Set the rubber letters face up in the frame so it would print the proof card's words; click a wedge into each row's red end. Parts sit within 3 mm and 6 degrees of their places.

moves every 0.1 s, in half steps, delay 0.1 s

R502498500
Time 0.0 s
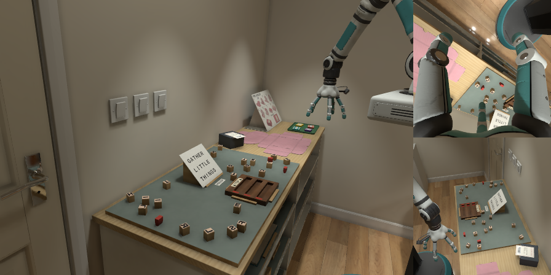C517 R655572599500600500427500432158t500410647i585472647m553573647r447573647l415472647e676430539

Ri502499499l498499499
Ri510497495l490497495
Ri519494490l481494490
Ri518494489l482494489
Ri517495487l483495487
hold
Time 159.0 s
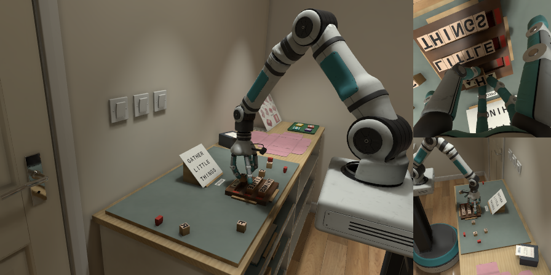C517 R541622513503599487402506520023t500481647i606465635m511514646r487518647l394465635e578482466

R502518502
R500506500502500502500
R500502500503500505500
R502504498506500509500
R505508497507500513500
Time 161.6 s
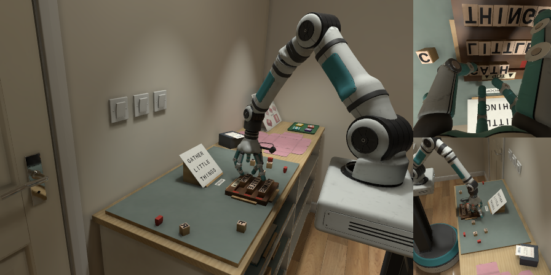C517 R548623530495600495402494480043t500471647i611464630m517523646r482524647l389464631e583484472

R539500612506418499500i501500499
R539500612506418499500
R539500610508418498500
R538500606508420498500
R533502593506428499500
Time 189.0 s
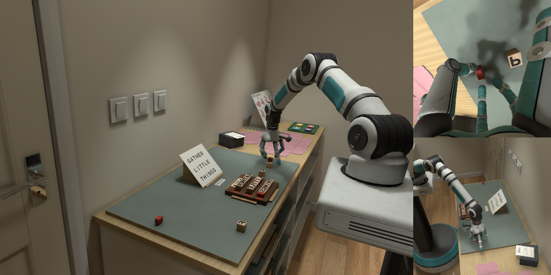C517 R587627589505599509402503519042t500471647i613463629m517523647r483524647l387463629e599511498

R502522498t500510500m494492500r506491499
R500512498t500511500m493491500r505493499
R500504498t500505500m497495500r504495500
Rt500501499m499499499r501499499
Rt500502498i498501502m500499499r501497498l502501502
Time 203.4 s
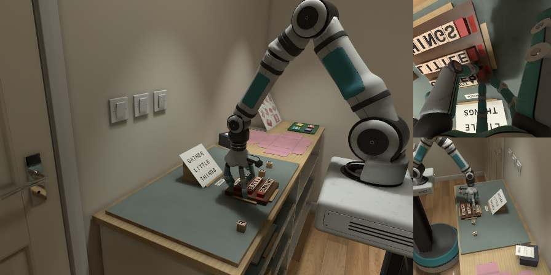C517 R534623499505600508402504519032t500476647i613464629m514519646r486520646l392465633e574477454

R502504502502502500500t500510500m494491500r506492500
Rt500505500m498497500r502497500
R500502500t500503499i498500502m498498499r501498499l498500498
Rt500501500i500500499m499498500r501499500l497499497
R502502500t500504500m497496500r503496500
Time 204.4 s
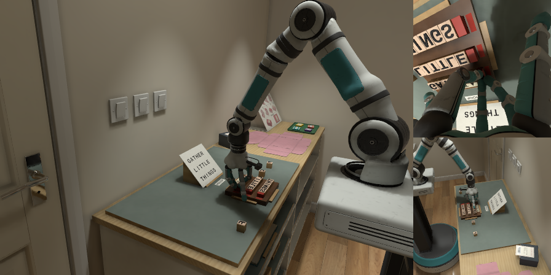C517 R534625500505599509402503520006t500490646i609464632m507508646r493509646l391464633e573478455

R503528497i501500499l498499498
R503536497l499500499
R503538497i500500499r501500501
R503538497
R503524497
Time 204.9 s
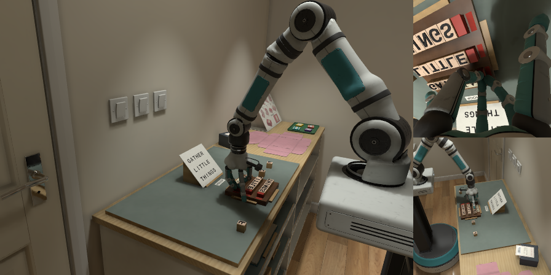C517 R534626500504599510402502520004t500492644i607465634m507508647r494508645l393465634e572479456

R503508497i503499498l498499498
R503494497
R507482496
R524476487t500499501i505498495m499500500r501501501l496499497
R542482476t500499501
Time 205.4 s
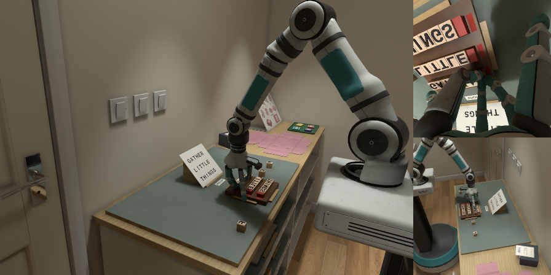C517 R534624500505599509402503520004t500491646i608465634m507508646r493508646l394466635e573478455

R549496473m499500500r501500500
R548506475l496499497
R529514485i501500499l496499496
R511520495l496498496
R502522500
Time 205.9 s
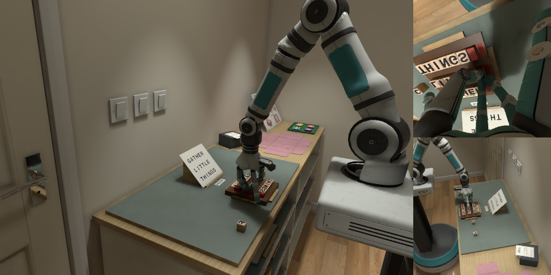C517 R545624494505599509402503520006t500490647i612463629m507509647r493509647l390465632e578474452

R502522500
R502530500
R502538500
R502540500
Rr500501501
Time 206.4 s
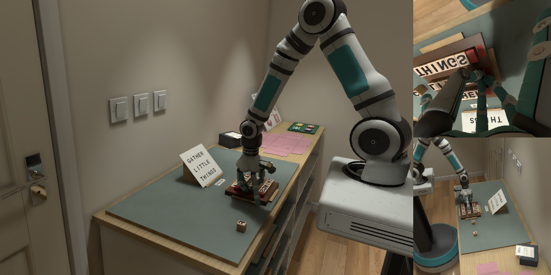C517 R545626494505599510402503520006t500489646i613464629m507508647r493508646l387463629e577475453

R502526500t500501499i498501502m498498498r501500500l502501502
R502510500i496501503l503501503
R502496500i496501504m498499499l503501503
R506482499i497501503l503501502
R522476489t500501500i496501503l502501502
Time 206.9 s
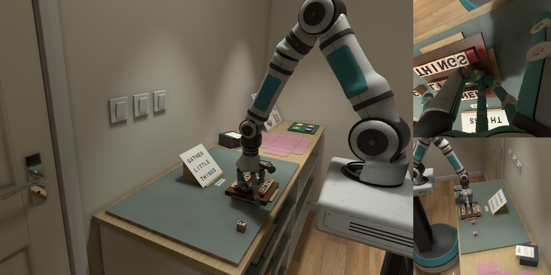C517 R545625494505599509402503520005t500490645i610464632m507507646r493508646l389464631e578475453

R540482477l501501501
R549496473t500498501i505498496m499501500r500501500l496499497
R546506475t500499500i504499497m498499499r501500500l499499499
R529514485i501500500
R511520495t500501500i498501501l502500501
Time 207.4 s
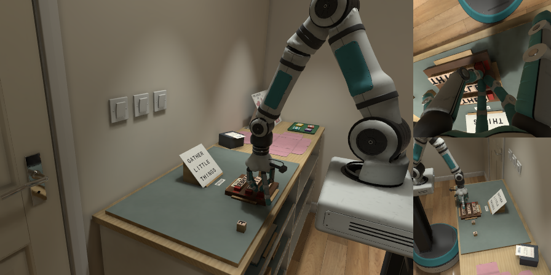C517 R553623489505599509402503520006t500490646i610464632m507508646r493509646l389464631e583470449

R502524500i499500500
R500522500i499500500l501501501
R502528500i498501502
R502536500
R500538500i498501502
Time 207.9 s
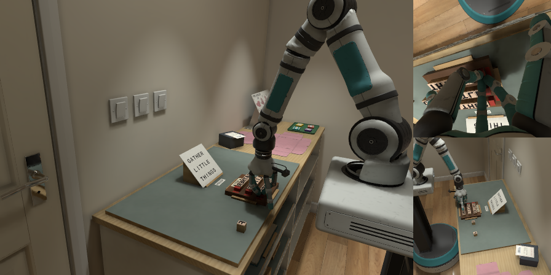C517 R556626488505599509402503520004t500490645i608465633m507507646r493508645l394465635e582472451

R500538500
R500524500
R500508500
R502494500
R502480500
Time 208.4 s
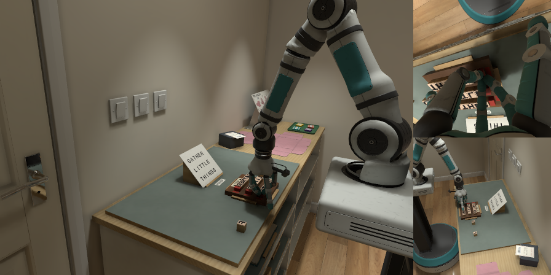C517 R555626488505599509402503520004t500490645i606466635m507507646r493508645l393465635e582472450

R502470500r501500500
R502470500
R502482500t500499500i507498494m499501500r501500500l494498494
Rt500501500i504498496m498500500l495498496
Rt500501500i501499499l497499497
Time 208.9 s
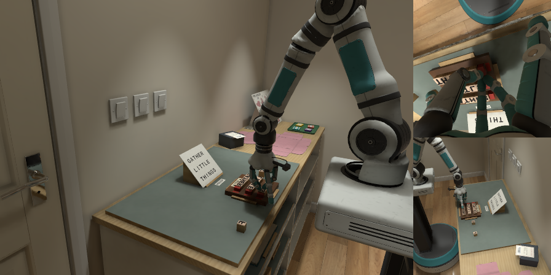C517 R556620488505599509402503520005t500490646i607465634m507507646r493509646l393465634e586469446

Ri497501502l499500499
R500498500t500496501i503499497m501503500r500501500l497499497
R502484500t500493501m503506500r498504500
R503468503500504500500t500490501i504499497m505508500r496507500
R507450513497514503500t500489500m506509500r494509500
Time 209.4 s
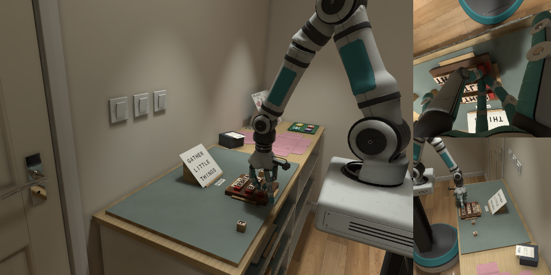C517 R555619488505599509402503520009t500487646i611464631m507510646r492510646l389464630e587468445

R514440526495526505500t500489500i501500500m507510500r493510500
R519446539494540508500t500489500m507510500r493510500
R522462544490548508500t500489500m507510500r493510500
R519478539491538506500t500489500m507510501r493510501
R512488524495524503500t500489500m507510501r493510501
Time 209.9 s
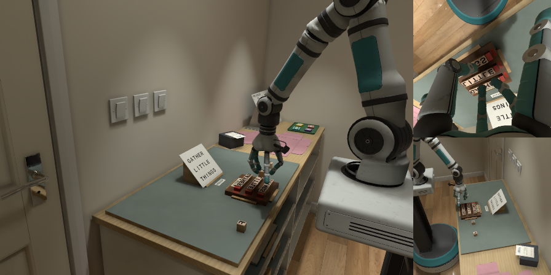C517 R559606495501600502412500547043t500470647i612464630m517523646r483523646l388464629e596465441

R504494509498512500500t500489500m507510500r493509500
R503498503t500489500m507509500r493509500
R502500500t500489500m507509500r493509500
Rt500489500m507509500r493510500
Rt500490500m507509500r493510500
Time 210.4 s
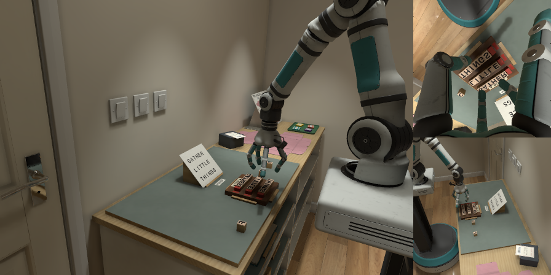C517 R560604499500600500418500557078t500452647i612464630m527537647r472537647l388464629e596465443

Rt500493500m505507500
hold
hold
hold
hold
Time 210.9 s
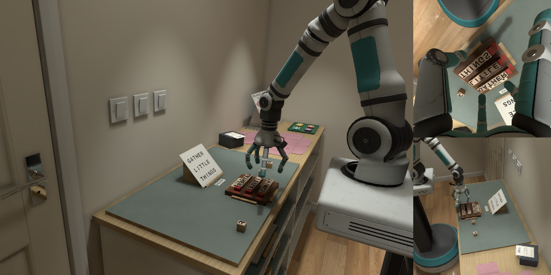C517 R560604499500600500418500557100t500442647i612464630m534547647r466547647l388464629e596465442

hold
hold
hold
hold
hold
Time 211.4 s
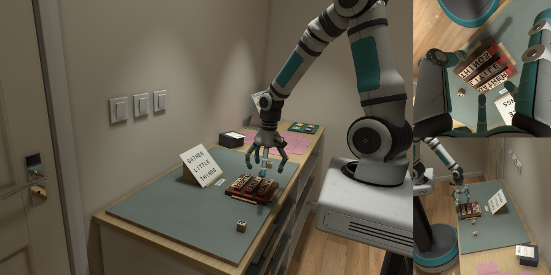C517 R560604499500600500418500557100t500442647i612464630m534547647r466547647l388464629e596465442

done
